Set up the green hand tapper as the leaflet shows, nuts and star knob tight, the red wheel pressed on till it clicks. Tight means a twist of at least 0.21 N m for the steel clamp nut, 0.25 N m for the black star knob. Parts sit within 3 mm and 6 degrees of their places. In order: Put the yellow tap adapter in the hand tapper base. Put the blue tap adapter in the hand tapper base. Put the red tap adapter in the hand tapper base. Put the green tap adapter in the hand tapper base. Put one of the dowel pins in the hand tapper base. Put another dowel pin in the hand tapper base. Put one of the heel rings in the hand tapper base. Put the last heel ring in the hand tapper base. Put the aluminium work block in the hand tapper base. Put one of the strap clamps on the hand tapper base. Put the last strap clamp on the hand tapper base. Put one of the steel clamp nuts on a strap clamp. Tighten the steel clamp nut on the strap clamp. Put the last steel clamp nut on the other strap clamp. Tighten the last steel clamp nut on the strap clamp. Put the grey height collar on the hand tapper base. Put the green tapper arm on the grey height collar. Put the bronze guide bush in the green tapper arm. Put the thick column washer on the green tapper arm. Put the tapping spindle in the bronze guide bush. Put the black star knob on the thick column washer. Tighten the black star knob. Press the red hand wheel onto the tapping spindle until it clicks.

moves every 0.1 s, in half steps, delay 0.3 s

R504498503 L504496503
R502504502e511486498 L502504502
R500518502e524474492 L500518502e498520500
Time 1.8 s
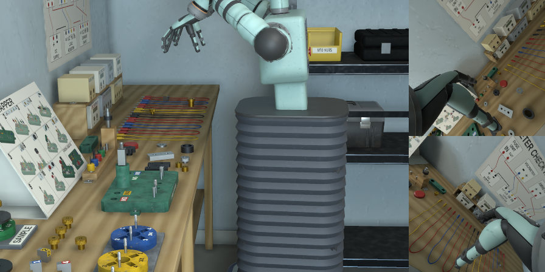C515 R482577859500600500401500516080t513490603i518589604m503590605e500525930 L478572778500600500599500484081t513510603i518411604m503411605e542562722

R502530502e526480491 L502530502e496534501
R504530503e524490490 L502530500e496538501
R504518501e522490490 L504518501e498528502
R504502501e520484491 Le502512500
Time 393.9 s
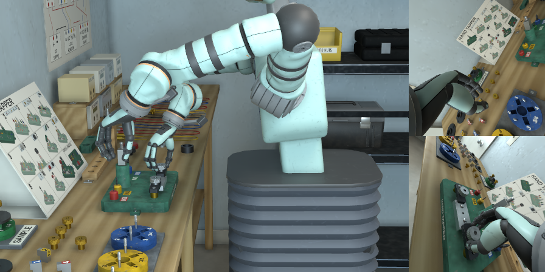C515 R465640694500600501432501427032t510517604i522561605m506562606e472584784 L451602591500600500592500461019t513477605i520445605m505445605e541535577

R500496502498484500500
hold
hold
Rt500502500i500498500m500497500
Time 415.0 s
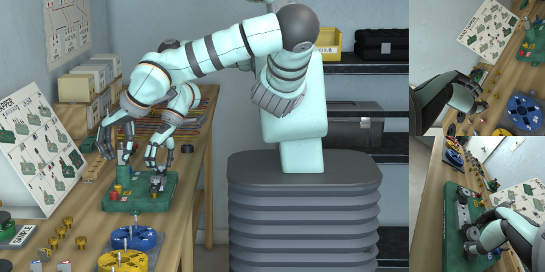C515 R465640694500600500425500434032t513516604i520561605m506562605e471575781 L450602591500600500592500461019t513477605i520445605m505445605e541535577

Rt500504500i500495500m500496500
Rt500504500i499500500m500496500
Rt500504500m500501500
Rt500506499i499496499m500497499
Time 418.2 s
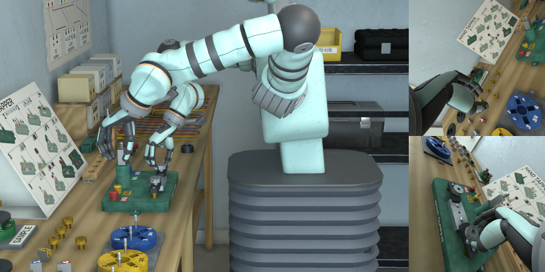C515 R465640695500600500413500450016t514524604i522557606m504550603e470576779 L451602590500600500592500461019t513477605i520445605m505445605e541535577

R511496498t507517491i493482493
R520496493t504505498i494488495m500495498
R526496491t503485505i497503499m501506501
R526496493t502472508i498513501m501514502
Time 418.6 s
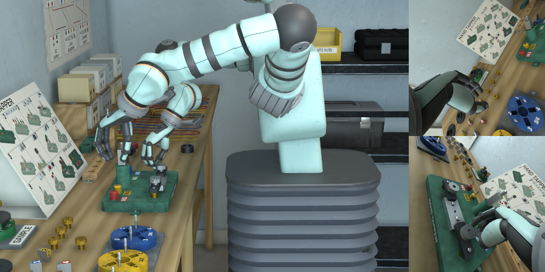C515 R462640696499600500413499451000t510544597i523549605m504549603e470576778 L450603591500600500592500461019t513477605i520445605m505445605e541535577

Rt502468508i499515501m501513502
Rt505462508i499513500
Rt507456507i499505500m500504500
Rt510452506i500501500
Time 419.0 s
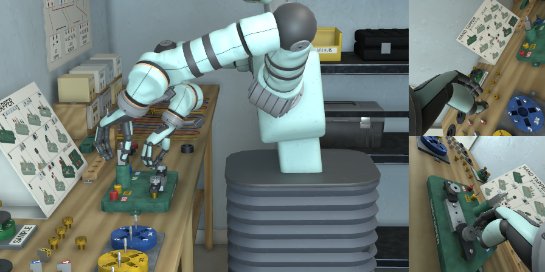C515 R463640695499600500413499451003t506544596i520559605m505560605e469575777 L450602591500600500592500461019t513477605i520445605m505445605e541535577

Rt512448505
R522506504t517449503
R497502504t512485500i500501500m500502500
R484498507t501512502
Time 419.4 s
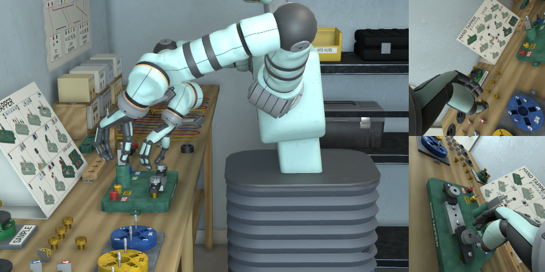C515 R465639694499600500413500450041t507510603i520565605m505564605e469575776 L450602591500600500592500461019t513477605i520445605m505445605e541535577

R486498510t496519503
R495496507t495518501
R501494504
Rt499506500
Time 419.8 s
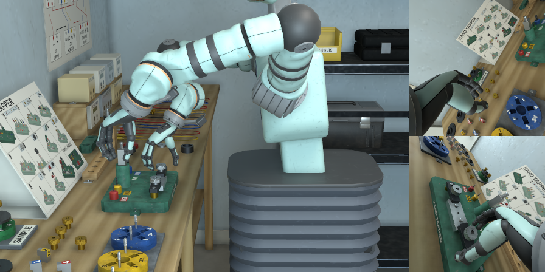C515 R464640695499600500413500451054t517499604i520565605m505565605e470576777 L451602591500600500592500461019t513477605i520445605m505445605e541536577

R504496503
hold
hold
hold
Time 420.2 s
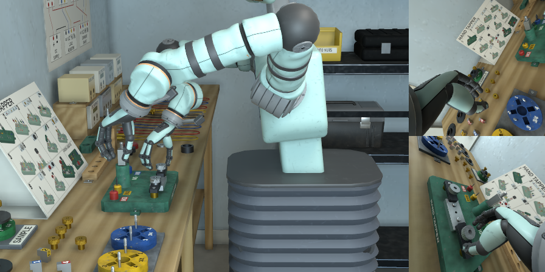C515 R463639696499600500413499451040t513512605i520565605m505566605e470575778 L451602591500600500592500461019t513477605i520445605m505445605e541535577

hold
hold
R504498501500496502500
R506498499500492500500
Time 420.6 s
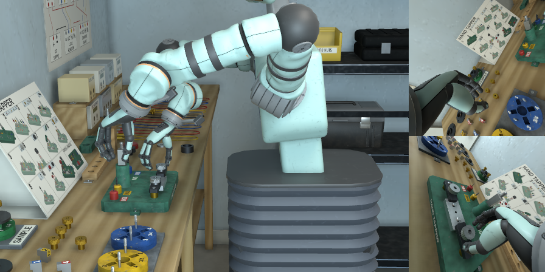C515 R463639696499600500413500451040t513513605i520565605m505566605e470575779 L450602591500600500592500461019t513477605i520445605m505445605e541535577

R506498499500486500500
R507498497500482500500
R509498496500478500500
R509498496500476500500
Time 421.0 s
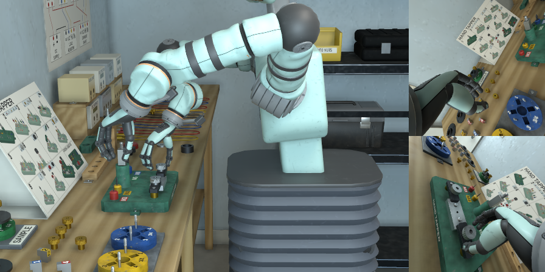C515 R464640695499600500416499445040t513513605i520565605m505566605e470576780 L451602591500600500592500461019t513477605i520445605m505445605e541535577

R509498496500480500500
R507498497498484500500
R506498499498488500500
R504498501500492500500
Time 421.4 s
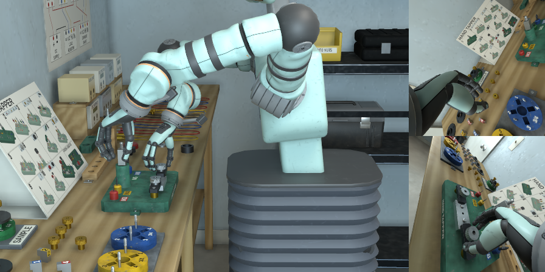C515 R465640694499600501426500432040t513513605i520565605m505566605e471576781 L451602591500600500592500461019t513477605i520445605m505445605e541535577

hold
hold
hold
Rt500505500i500495500m500495500
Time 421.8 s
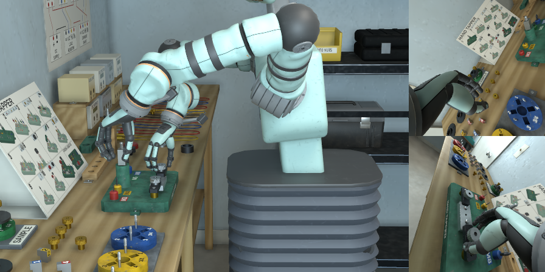C515 R466640694499600500431500428040t513513605i520565605m505566605e471576782 L451602591500600500592500461019t513477605i520445605m505445605e541535577

R502498500500500498500
Ri500495500m500495500
Rt500505500i500495500m500495500
R504498503t499505500i500495500m500495500
Rt499505500i500494500m500495500
Rt500505500i500494500m500498500
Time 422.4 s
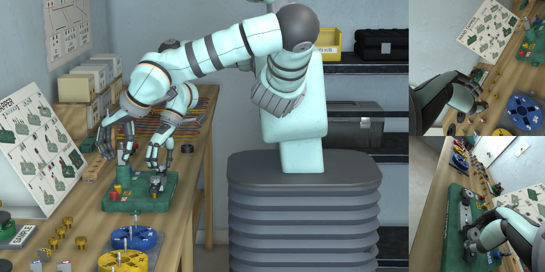C515 R466640694500600500431500428029t513518605i520560605m505560605e471576782 L451602591500600500592500461019t513477605i520445605m505445605e541535577

R502496502500502500500t500501500i500494500m500501500
R499496506500510500500t500506498i499497499m500497499
R497498507500516502500t501517495i498493498m500491497
R497498507500512502500t502526490i498488495m500486495
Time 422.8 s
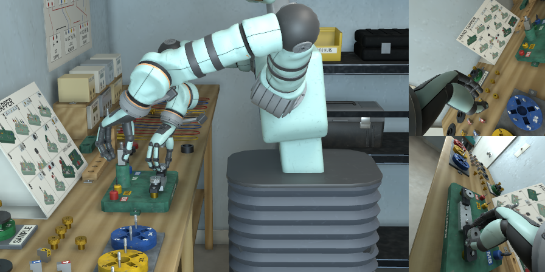C515 R466640694500600500431501428022t513521605i521555606m505558606e471576782 L451602591500600500592500461019t513477605i520445605m505445605e541535577

Rt503530487i497484494m499485494
R497498506500502500500t503532485i497483493m499484493
Rt503533484i497482493m499483492
R497496506500502500500
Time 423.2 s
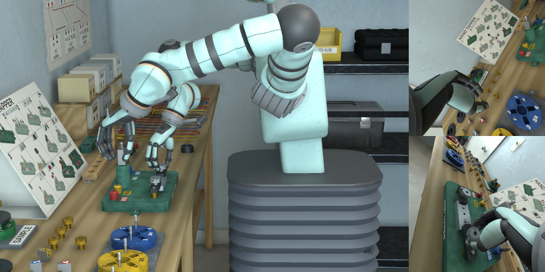C515 R465640694500600500425500434019t514524604i520555605m505556605e471576781 L451602591500600500592500461019t513477605i520445605m505445605e541535577

R495496507500510500500
R494496509500518500500
R494496509500514502500
hold
hold
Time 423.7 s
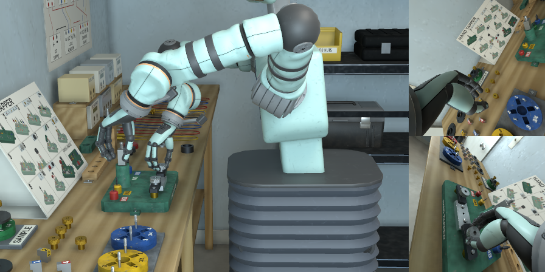C515 R465640694501600500421500439019t514524604i522555605m507556605e470576781 L451602591500600500592500461019t513477605i520445605m505445605e541535577

R494498509502508500500m498485493
R492496509502514500500
R492496509500512502500
Rm499487495
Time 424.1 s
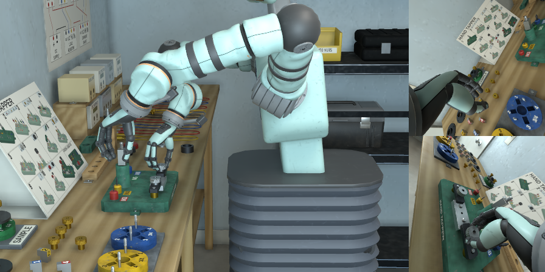C515 R465640695500600500418500442019t515524604i523555605m506555604e470577780 L451602591500600500592500461019t513477605i520445605m505445605e541535577

hold
hold
R492498509500508500500
R492498509500514500500
R492496509502512502500
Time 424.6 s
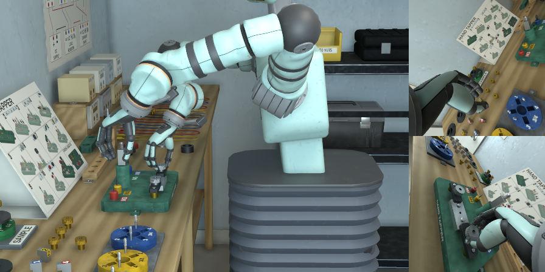C515 R465640695500600500416500446018t515523604i523555605m506554604e470577779 L451602591500600500592500461019t513477605i520445605m505445605e541536577

hold
hold
R497498506t501527489i496485495m499491496e497488493
R502498502500502500500t500509498i498495499m500497499e498492489
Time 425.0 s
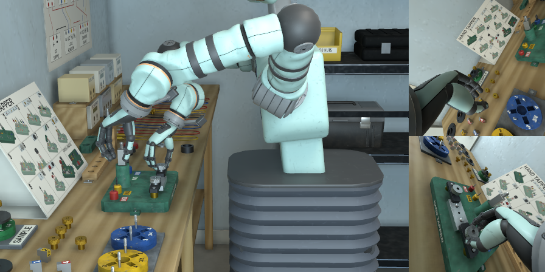C515 R465640695500600500412500452018t514523604i523555605m506553604e470577778 L451602590500600500592501461019t513477605i520445605m505445605e541536577

R504498503t500499500i500501500m500501500
Rt501498500i500501500
Rt501498500i500502500m500501500
Rt500498500i500502500m500502500
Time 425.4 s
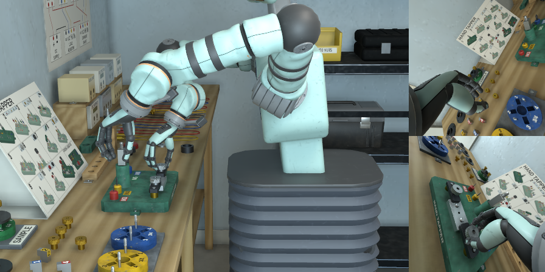C515 R465640695500600500412500452020t514523605i523556606m506554605e469576777 L450602591500600500592500461019t513477605i520445605m505445605e540535577

R504496501t500495500i499505500m500506500
Rt499493500i498508499m500510500
Ri497506499m500507500
Rt499497500i498502500
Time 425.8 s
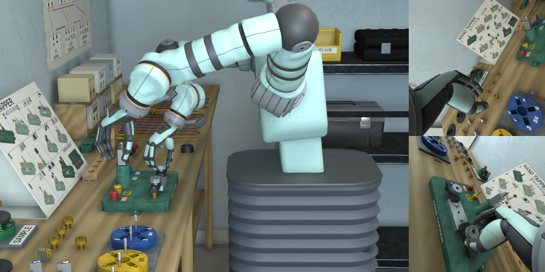C515 R465640695500600500412500453025t514520605i523559606m506557605e469575777 L450602591500600500592500461019t513477605i520445605m505445605e541535577

Rt499499500i499500500m499501500
R502498502500496500500
R502496500500490500500i499500500
R502496500500482500500
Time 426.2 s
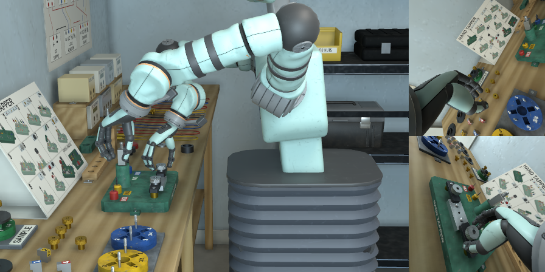C515 R465640695500600500412500453038t514514605i521565605m506564605e469575777 L450602591500600500592500461019t513477605i520445605m505445605e541535577

R504498501500476500500
R504498501500470500500
R504496501500466500500
R504496501498466500500
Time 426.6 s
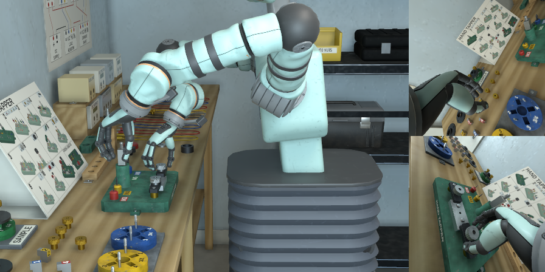C515 R465640695500600500417500444038t513514605i520565605m505565605e470576779 L451602591500600500592500461019t513477605i520445605m505445605e541535577

R502496500498466500500
R502496500500464500500
R504498501500464500500
R504498501500464500500
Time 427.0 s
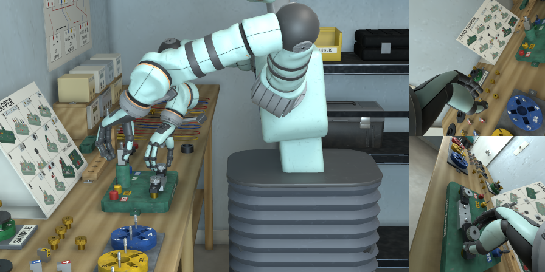C515 R465640694500600500434500424038t513514605i520565605m505565605e472575784 L451602591500600500592500461019t513476605i520445605m505445605e541535577

R504496501500466500500
R504496501498466500500
R502496500498468500500
R502496500500474500500
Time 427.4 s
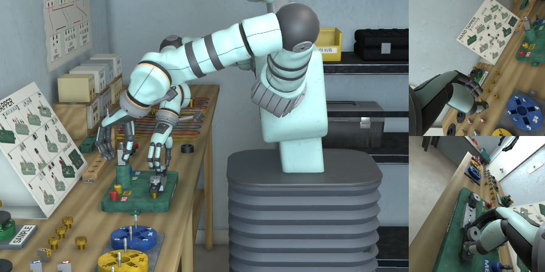C515 R466640694500600501458501409038t513514605i520565605m505565605e472572786 L451602591500600500592500461019t513477605i520445605m505445605e541535577

R504498501500480500500e498480491
R502496500500486500500
R502498500500490500500
hold
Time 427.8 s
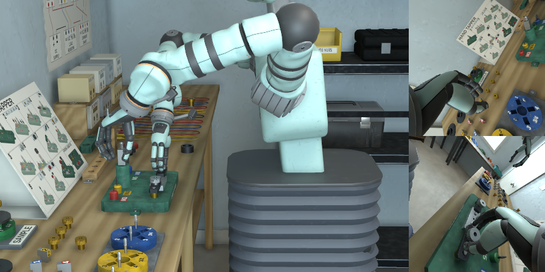C515 R466640694500600500479500402038t513514605i520565605m505565605e472568785 L450602591500600500592500461019t513477605i520445605m505445605e541535577

hold
hold
Rt500505500i500495500m500496500
hold
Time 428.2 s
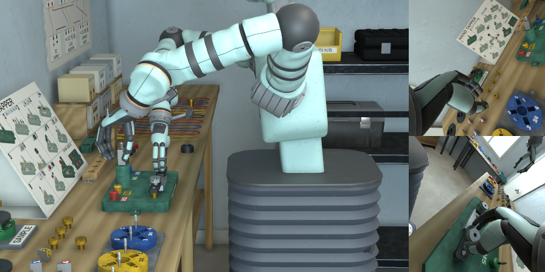C515 R466640694500600500485500401038t513514605i520565605m505565605e472567784 L451602591500600500592500461019t513477605i520445605m505445605e541535577

Rt500505500i500495500m500496500
Rt500505500i500495500m500496500
Rt500504500i500495500m500496500
Rt500505500i500495500m500496500
Rt499499500i500495500m500496501
